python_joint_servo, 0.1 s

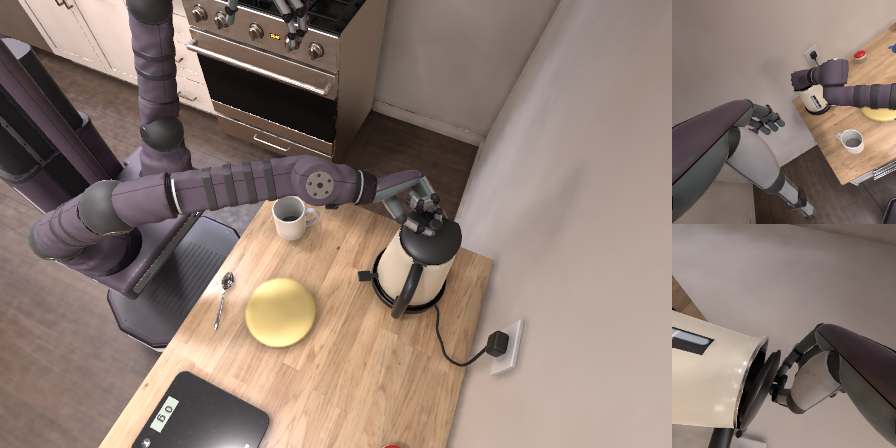R joints -24 48 15 57 -67 18 -26, 857 97 248, 88 -17 -44, 25 96 13, 3, tips 15 27 139, 15 53 139, 7 37 67, -9 36 59, -23 35 53. L joints -17 3 28 56 -41 101 23, 438 219 451, 0 0 -100, -100 0 0, 114, tips 15 24 137, 21 -109 141, 4 -109 140, -13 -110 136, -28 -111 118. Torso joints 385. Camera 814 -319 852, -18 48 -86, 91 41 4
right.servo_j([-0.417, 0.846, 0.259, 1.003, -1.177, 0.308, -0.446])
right.gripper.move(0.003)
right.move_thumb(0.015, 0.027, 0.139)
right.move_index(0.015, 0.053, 0.139)
right.move_middle(0.007, 0.037, 0.067)
right.move_ring(-0.009, 0.036, 0.059)
right.move_little(-0.023, 0.035, 0.053)
left.servo_j([-0.303, 0.055, 0.489, 0.974, -0.709, 1.760, 0.401])
left.gripper.move(0.114)
left.move_thumb(0.015, 0.024, 0.137)
left.move_index(0.021, -0.109, 0.141)
left.move_middle(0.004, -0.109, 0.140)
left.move_ring(-0.013, -0.110, 0.136)
left.move_little(-0.028, -0.111, 0.118)
torso.move(0.385)

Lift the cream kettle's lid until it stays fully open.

right.servo_j([-0.453, 0.787, 0.088, 1.078, -1.146, 0.099, -0.194])
right.gripper.move(0.000)
right.move_thumb(0.015, 0.031, 0.138)
right.move_index(0.016, 0.048, 0.138)
right.move_middle(0.007, 0.038, 0.066)
